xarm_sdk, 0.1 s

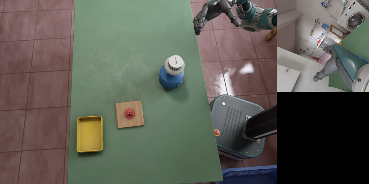R 448 41 330, -35 93 14, 93 36 -10, 96, tips 15 -12 123, 21 106 124, 4 106 125, -13 107 122, -28 104 102. Base. Camera 530 547 915, 12 -33 -94, -94 -35 0
arm.set_servo_cartesian([448.5, 41.3, 329.9, -34.9, -80.1, -34.0])
arm.set_gripper_position(850)
arm.move_thumb(14.9, -12.0, 123.1)
arm.move_index(21.1, 105.6, 124.3)
arm.move_middle(3.9, 106.3, 125.3)
arm.move_ring(-12.6, 106.7, 121.6)
arm.move_little(-28.2, 104.3, 102.2)
base.move(0.0, 0.0, 0.0)

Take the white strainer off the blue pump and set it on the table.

arm.set_servo_cartesian([448.0, 41.6, 329.6, -34.9, -80.1, -34.0])
arm.move_middle(3.9, 104.3, 125.3)
